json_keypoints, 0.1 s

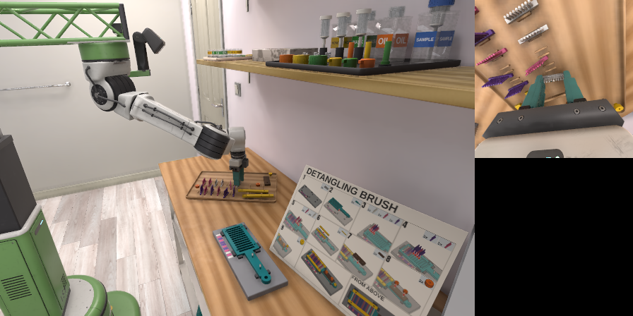R 783 74 31, 0 0 -100, 68 74 0, 38. Base. Camera 412 -997 620, 30 87 -38, 94 -34 -4
{"arm": {"points": [783.5, 74.4, 151.4, 763.7, 52.9, 31.4, 803.2, 95.9, 31.4]}, "base": [0.0, 0.0, 0.000]}

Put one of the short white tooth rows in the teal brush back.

{"arm": {"points": [783.6, 74.4, 155.0, 765.8, 55.0, 35.0, 801.5, 93.8, 35.0]}, "base": [0.2, 0.2, 0.000]}
